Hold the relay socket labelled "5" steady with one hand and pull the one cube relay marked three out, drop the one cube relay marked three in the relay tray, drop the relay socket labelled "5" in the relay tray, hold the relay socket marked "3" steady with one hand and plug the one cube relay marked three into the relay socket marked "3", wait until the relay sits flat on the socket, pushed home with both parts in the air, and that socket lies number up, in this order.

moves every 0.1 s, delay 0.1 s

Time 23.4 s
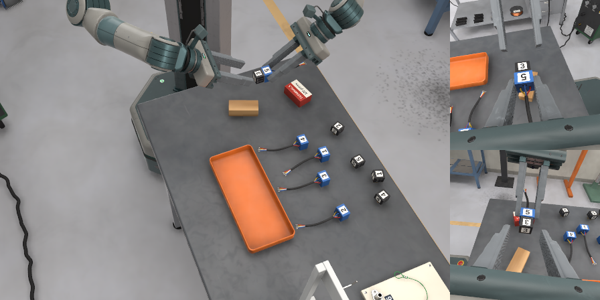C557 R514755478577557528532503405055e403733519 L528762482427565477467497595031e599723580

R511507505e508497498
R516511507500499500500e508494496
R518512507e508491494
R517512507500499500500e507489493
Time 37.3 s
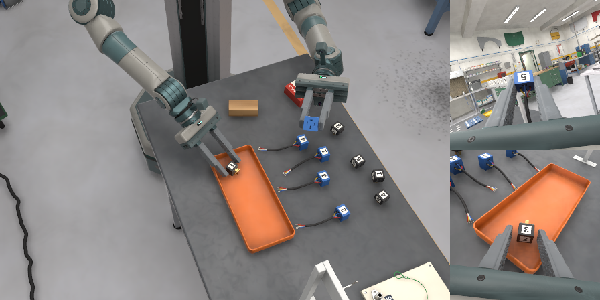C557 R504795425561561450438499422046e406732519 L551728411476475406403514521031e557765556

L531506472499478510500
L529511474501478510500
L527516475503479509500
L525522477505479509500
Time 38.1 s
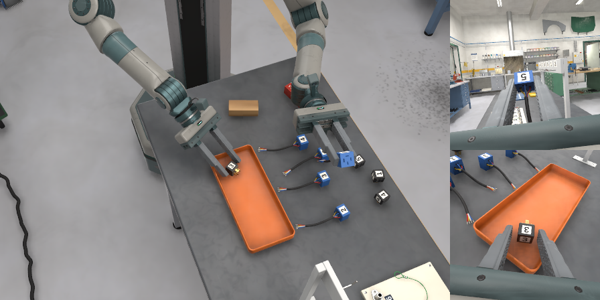C557 R504795425562561450438499422046e405732519 L568739393529481406404492472031e562761539

L498539481515484511500
L492540483516486511500
L485540484518488511500
L477541485519490510500
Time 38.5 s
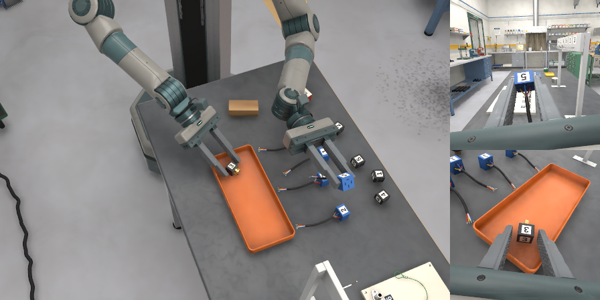C557 R504795425561561450438499422046e405732519 L568753386547501412412487454031e553763527

L470540486520492510500e469498462
L464538488521494510500
L458535491521496510500
L453533493522498509500
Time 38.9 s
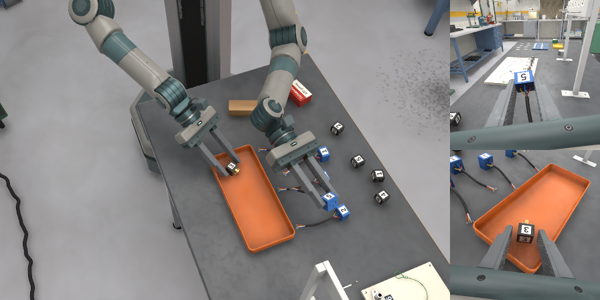C557 R504795425562561450438499422046e405732519 L558767381553526420419489443031e542763516

L448529495522499509500
L446528496522501508500e463492466
L448530498520502508500e459494472
L457534499517502506500e454498480
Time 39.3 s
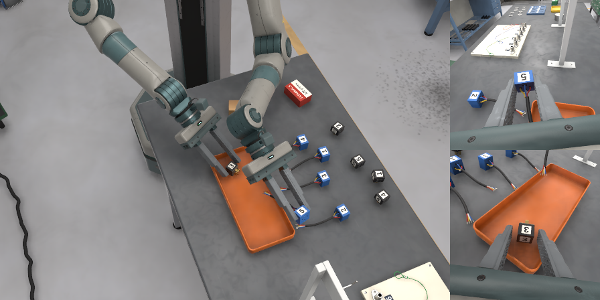C557 R504795425562561450438499422046e406732519 L541777379550550430420496440031e529761505

L471537499511501504500e453502491
L485537499506501502500e465503497
L495533499
L500526499
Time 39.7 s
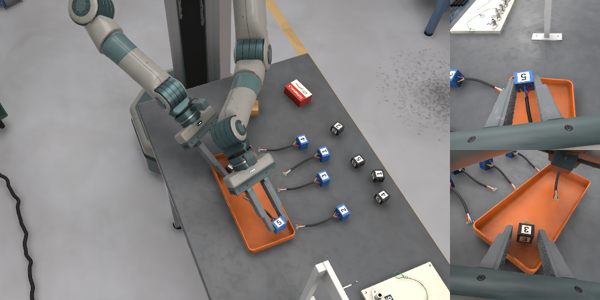C557 R504795425562561450438499422046e406732519 L532790378547562436419500441031e517762504

L501515500
L500507501
hold
hold
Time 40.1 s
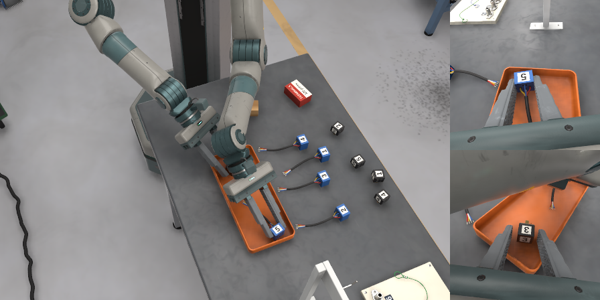C557 R504795425562561450438499422046e406732519 L532796377546561436419500441031e516762504

R497491504 L499499502500500500515
R495483505
R491472508500499499500
R489466509
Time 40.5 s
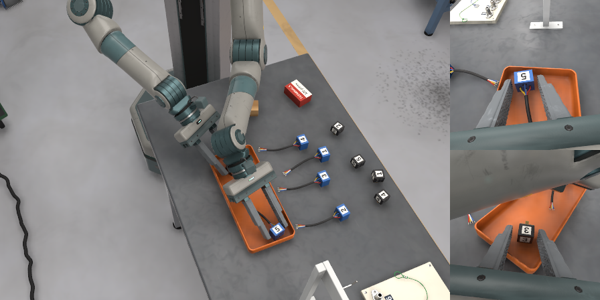C557 R503792426562561450438499422046e402732518 L532796377546562436419500441046e516762504

R489467509 L500498501
R492474508 L500496501
R496484506 L499489502
L499478504500499500500
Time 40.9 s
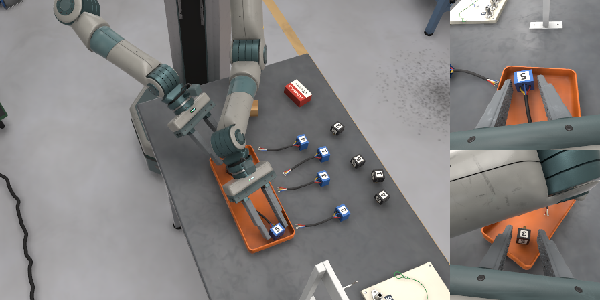C557 R500783428562561451438500421046e394731518 L532795377546562436419500441046e516762504

L502464508500496500500
L508456511500492500500e496495491
L519464513500486500500
L529478514500482500500
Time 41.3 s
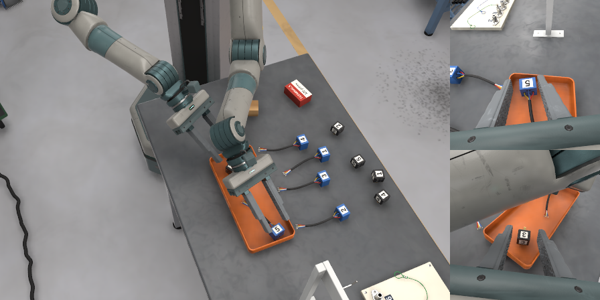C557 R499782428562561451438500421046e394731518 L534785380550562439422500437046e515761502

L534490515500478500500
L535497516500477499500
L533498518499476499500
L531499520499477499500e494490485
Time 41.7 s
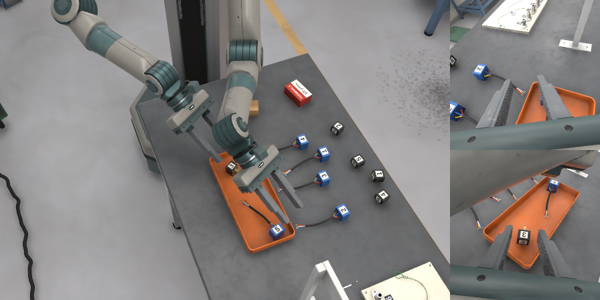C557 R500782428562561451438500421046e394731518 L545781384563562453440500420046e512759498

R499498502 L529499522500477499500e495489484
L527499523500477499500e495488483
L524500524500476499500e493487483
L521499525500476499500e493487483
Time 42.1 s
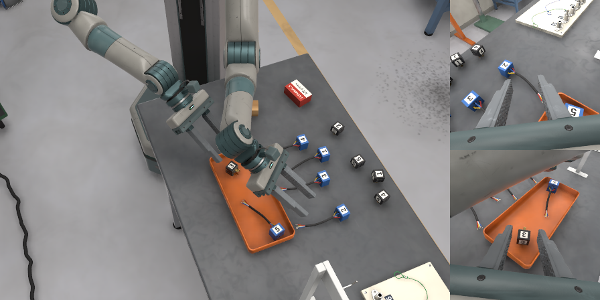C557 R499782428562561451438500421046e394731518 L555782391574561471463500407046e510756494

L517500527500476499500e494487483
L515499527500477499500
L512499528500477499500
L510499528500477499500
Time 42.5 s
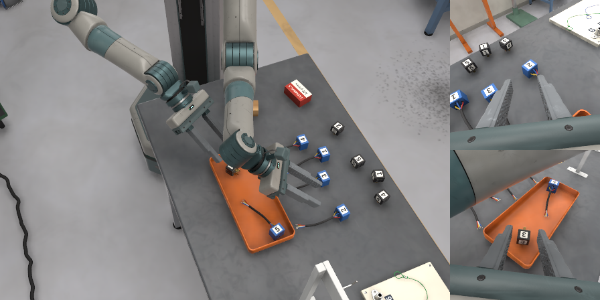C557 R499782428562561451438500421046e394731518 L561782400579560492490500401046e509752489

L506500529501476499500
L504500528501476499500
L500499527500477499500
L498499525500479499500e489481482
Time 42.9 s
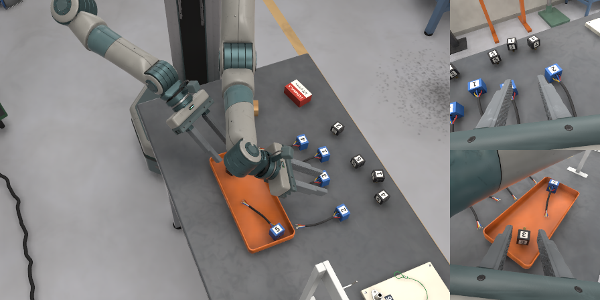C557 R499782428562561451438500421046e394731518 L563783409579560514517500402046e506747484

L497499521500483500500e487483484
L496499515500488500500e489485486
L496498509500493500500e493489490
L498498505
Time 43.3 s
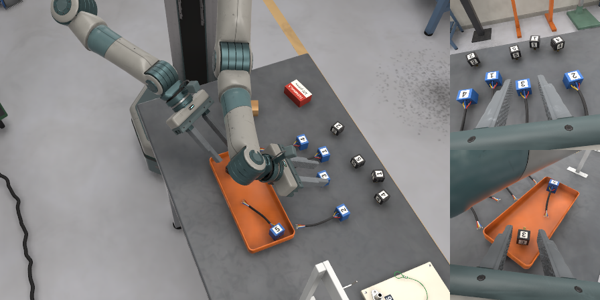C557 R499782428562561451438500421046e394731518 L562783415575559529535500406046e503744480

hold
hold
hold
hold
R502507499 L503507503
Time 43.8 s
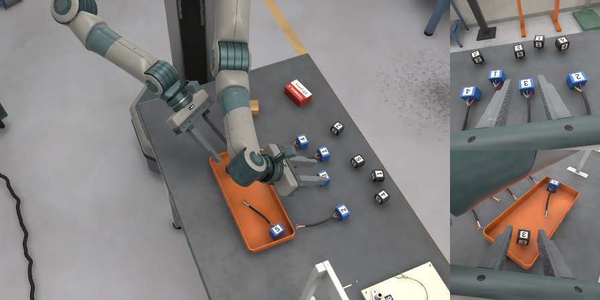C557 R499782428562561451438500421046e394731518 L562783415575559530537500407046e502743480

R505516497 L506515504
R508524496 L509524506
R509528495500501500500 L510528506
R507527495 L510527506
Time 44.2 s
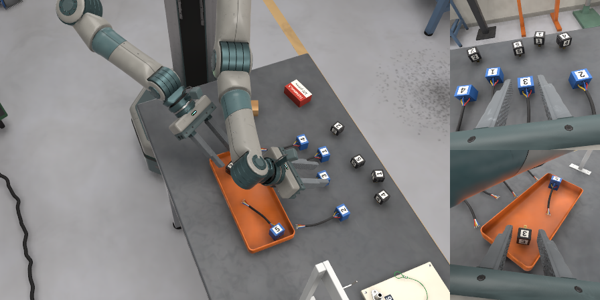C557 R502789426563561451438500421046e400732518 L565790416575559530537500407046e504744481

R506523496 L508523505500500499500
R503515497 L505514504
L502507503
hold
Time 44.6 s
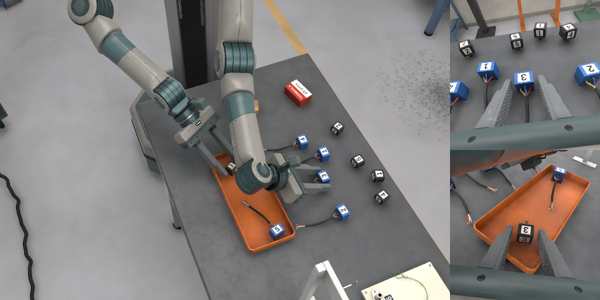C557 R503796424562561451438500422046e405732519 L567796417575558530537500407046e505744481

hold
hold
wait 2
L500497502
hold
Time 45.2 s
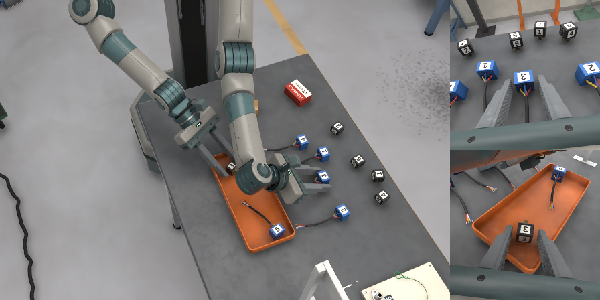C557 R503796424562561451438500422046e406732519 L567797417575558530537500407046e506744481

hold
hold
R500498503500500500460 L500498502500500500460
R500498503500500500460 L500498502500500500460
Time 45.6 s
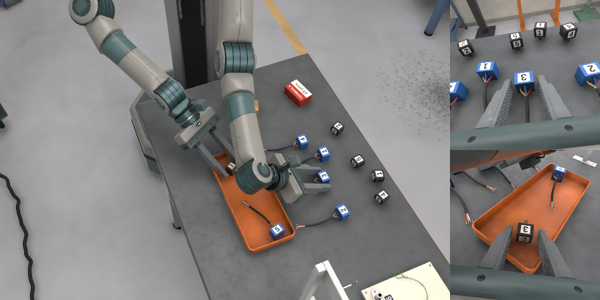C557 R504796425562561451438500422028e406732519 L567797417575558530537500407034e506744481

R499498502500500500472 L500498502500500500466
R499498502
hold
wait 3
L498488501
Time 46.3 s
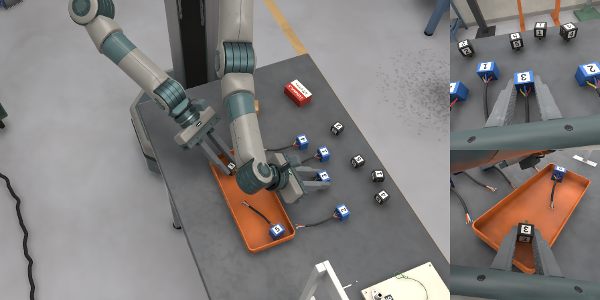C557 R503796425562561451438500422027e406732519 L567797417575558530537500407031e506744481

L498476500
L502460496500504499500e501501500
L508451492501508497500e505502501
L519457486503514495500e511504503
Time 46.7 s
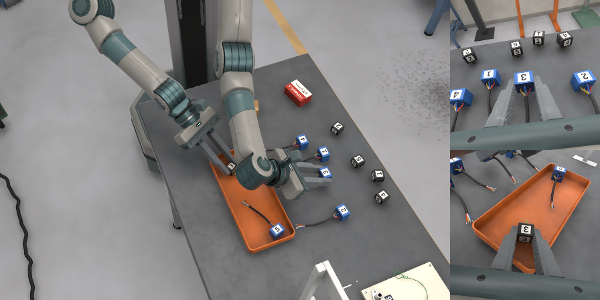C557 R503796425562561451438500422027e406732519 L568786416577558527533500406031e505746482

L528470481503518493500e516506505
L533482477504521492500e521508508
L533487474503522492500e523510510
L531488472502523492500
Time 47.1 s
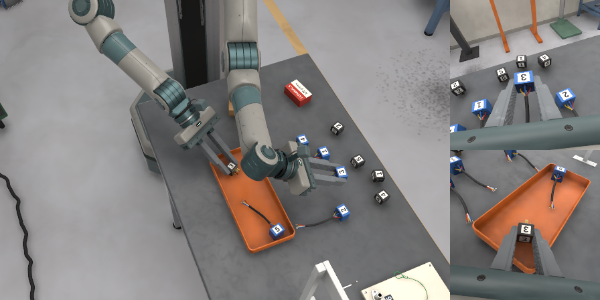C557 R504796425562561451438500422027e406732519 L578778408585551512512503401031e511748485

L528489471502523491500
L525489470501523491500
L522489469500523491500
L519489468500523491500
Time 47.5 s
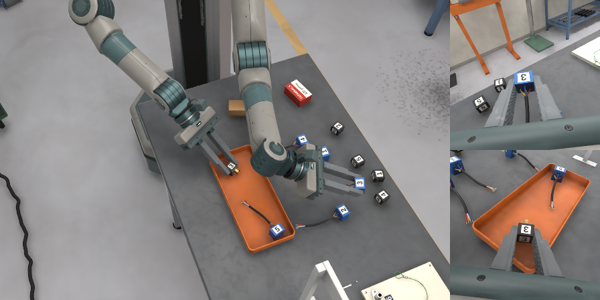C557 R503796425562561451438500422027e405732519 L587775398590542490486505401031e519752490

L516489468500524491500e528506514
L513488468499524491500e530505514
L510488468498524492500e530504514
L507488468498523492500e529503513
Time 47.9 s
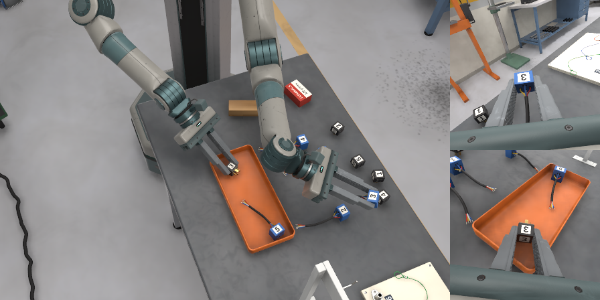C557 R504796425562561451438500422027e406732519 L593772386588533466461508408031e528754495

L504488469497523492500
L500488470497523492500
L497488471496524493500
L494488473496524493500
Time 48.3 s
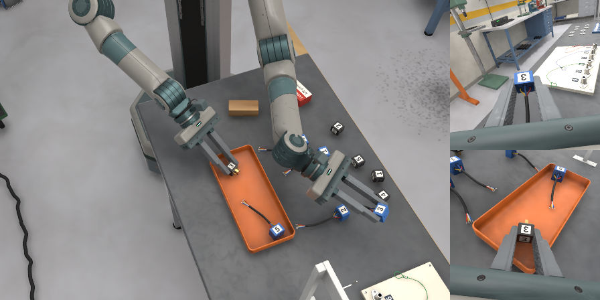C557 R503796425562561451438500422027e405732519 L593769376578524443439510421031e537755500

L492488475496523493500
L489488476495523493500
L487488478495523493500e530493510
L484489481494524494500e530492510
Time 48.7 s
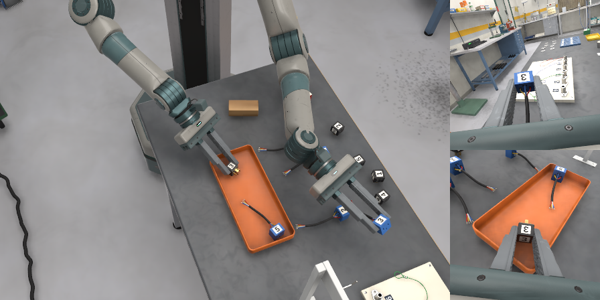C557 R504796425562561451438500422027e405732519 L591765367562514423422512439031e547754504

L481488484494524494500e528492510
L478489487494524495500
L475489490495524496500
L471490494495524497500
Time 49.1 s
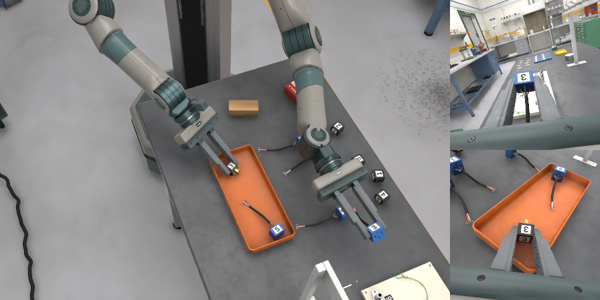C557 R504796425562561451438500422027e406732519 L584762361540505408409514462031e556752508

L468491498496524498500
L464492503497524499500
L461493508498524499500
L458494513499525500500
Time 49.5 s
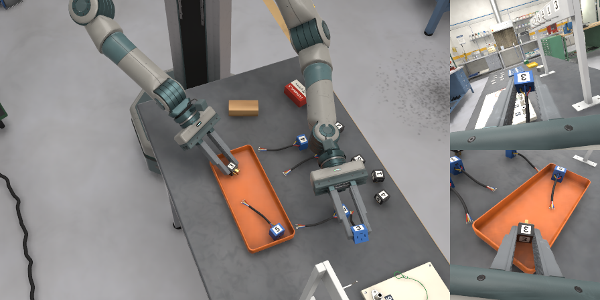C557 R504796425562561451438500422027e405732519 L572760361513501401402515487031e561751513

L455496517500525501500
L452498522502525501500
L450499526503524501500
L448501531505524501500
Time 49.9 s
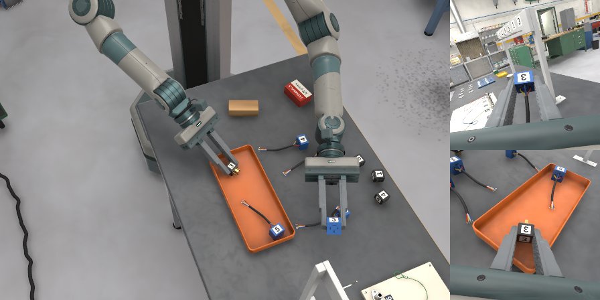C557 R504796425562561451438500422027e405732519 L557760367485503401402514515031e569749519

R499497502 L447503535507524501500
R499488503 L446505539509523500500
R497477504 L446506543510523499500
R492463509500497500500 L446507547511522498500
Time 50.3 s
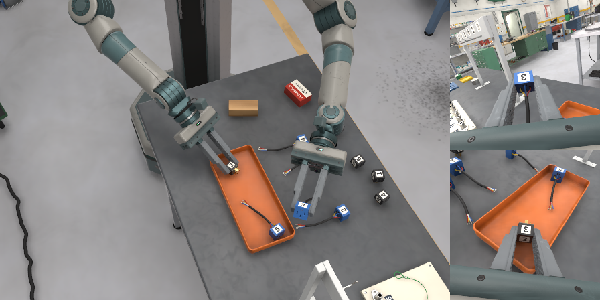C557 R503793425562561451438500422027e404732518 L539762378460511409410511541031e581740523

R486454513501492499500 L447508550512522498500
R481459519501486499500 L448509552513521497500
R477471524502481498500 L451509555513521496500
R475482527502478498500 L454508557512521495500
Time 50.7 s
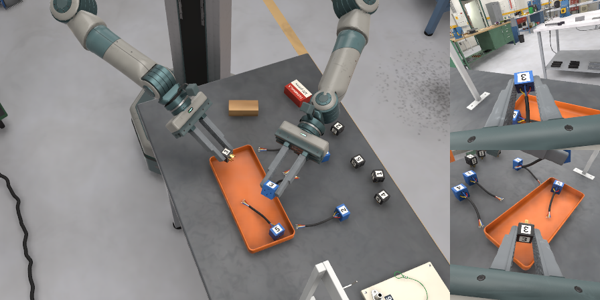C557 R498780430568561459448501415027e391727515 L522765395440525424423506563031e592727523

R474488527502476497500 L457508559512521494500
R474489528502476497500 L460508561511521493500
R474490527502475497500 L464507562511522493500
R474490527502475498500 L467507564510522493500
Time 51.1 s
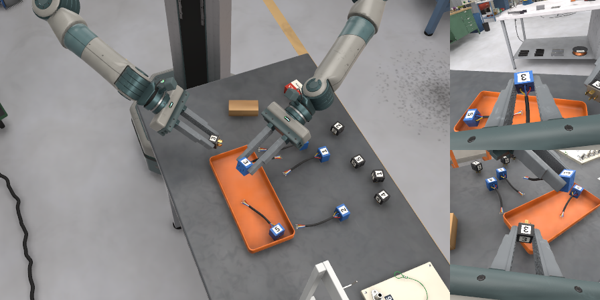C557 R489777438577560481472504404027e381726516 L508768415426539444440501580031e599712520

R474491527502476498500 L470506565510522492500e509463485
R475491527503476498500 L473506565509521491500e507463484
R476491527503477498500 L477505565509521491500e504466483
R484491527503478498500 L481505564508521491500e502471485
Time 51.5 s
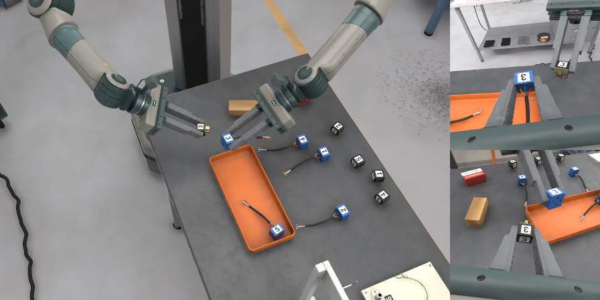C557 R481775446581559504500508400027e380724515 L498771436420551468461496592031e602700516

R493492525502481498500 L486504560507520491500e501477488
R506494519501487499500 L490503549505516492500
R515496513501493500500 L494501536504512494500
R515497508 L496500522
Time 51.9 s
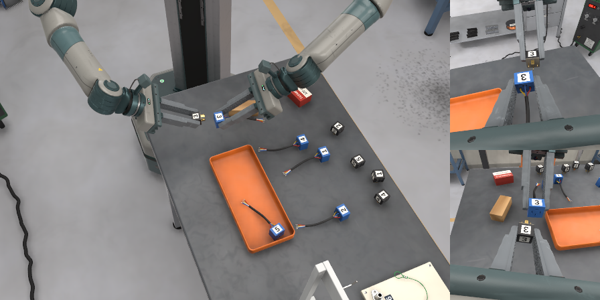C557 R481773453579558519517509402027e384722513 L494773453421560488479492598031e603692512

L499499511501504498500
L499499505
hold
hold
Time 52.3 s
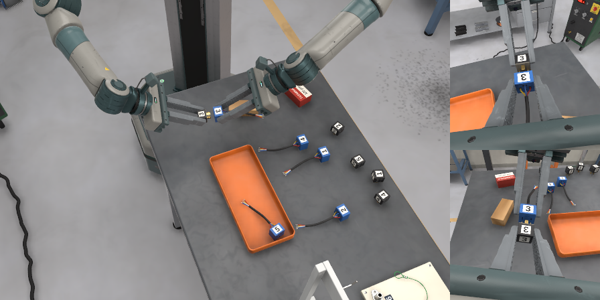C557 R483773454579558520517510402027e385722513 L494773456422561491483492598031e603692512

hold
hold
R501499501499499500500
R502499501498499500500
R504498501498499499500
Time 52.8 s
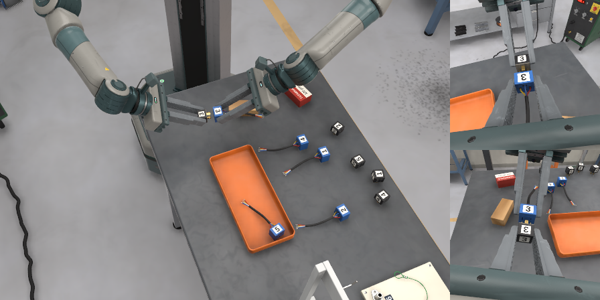C557 R483773453579558520518509402027e386722512 L494773455422561491483492598031e603692512

R504498502
R504499502
R503499502499500500500
R504499502 L499498501
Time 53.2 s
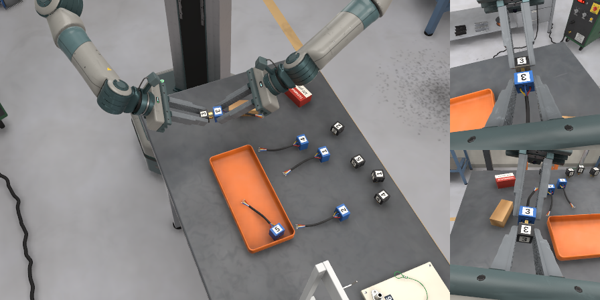C557 R485773454579558520519508402027e387722513 L494773455422561491483492598031e603692512

R504498503
R504498503 L498498501
R505498503500500499500 L497498501500500501500
hold
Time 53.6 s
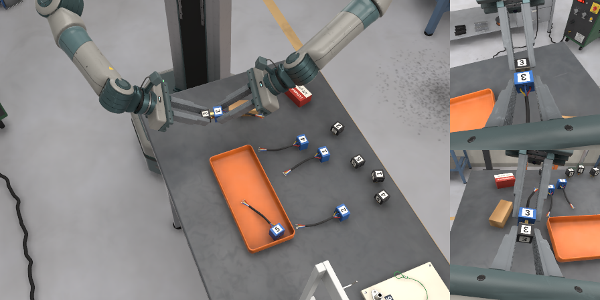C557 R486773454579558519518507402027e387722512 L494773455422562492483492598031e603692512

hold
hold
R501498503500500500500 L497498502
R497499502 L498499502
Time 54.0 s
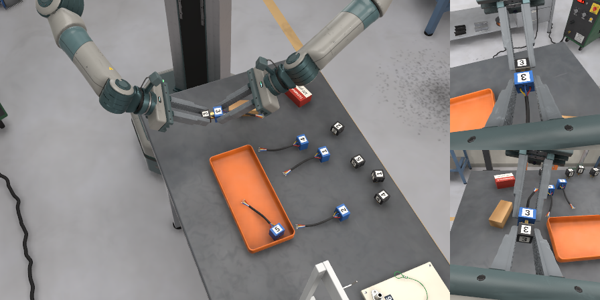C557 R486773454579558520519507402027e387722512 L494773455421561491483491598031e603692512

R494500501 L499499502500500500500
R494500501
hold
hold
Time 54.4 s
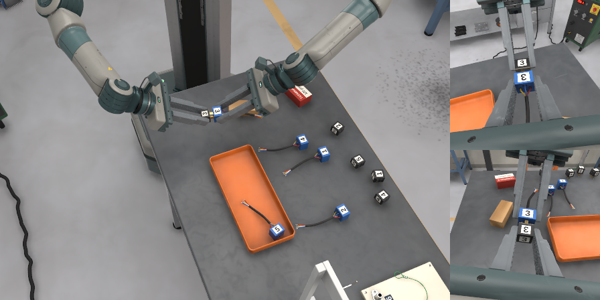C557 R485773454579558519518508402027e386722513 L493773455421561491483491598031e603692512

R498498501
hold
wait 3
R500498502500500501500
R501498502
